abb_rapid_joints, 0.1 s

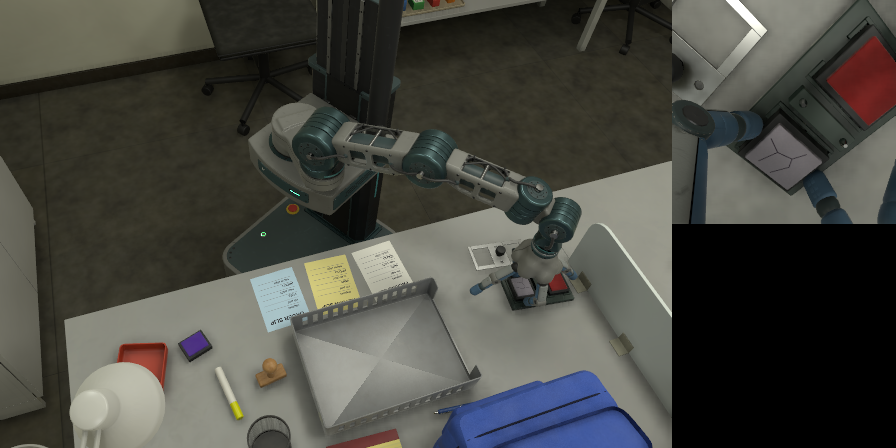R joints -64 -39 67 35 1 78 50, 16 680 30, 0 0 -100, 62 78 0, 55, tips 0 -37 157, 122 0 139, 0 37 157, -123 0 139. Torso joints 482. Base. Camera 874 776 1240, -47 -36 -81, -65 76 3
MoveAbsJ [-64.0,-38.6,66.6,35.2,0.9,78.2,50.3], vmax, fine, tool0;
g_MoveTo 55.2;
Set_thumb [0.0,-36.8,157.0];
Set_index [122.0,0.0,139.2];
Set_middle [0.0,37.5,157.2];
Set_ring [-122.5,0.0,139.0];
Set_torso [482.5];
Set_base [0.0,0.0,0.0];

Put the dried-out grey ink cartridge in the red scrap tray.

g_MoveTo 40.2;
Set_thumb [0.0,-34.6,156.0];
Set_index [120.7,0.0,140.6];
Set_middle [0.0,33.5,156.1];
Set_ring [-119.5,0.0,142.1];
Set_base [0.1,0.0,0.0];
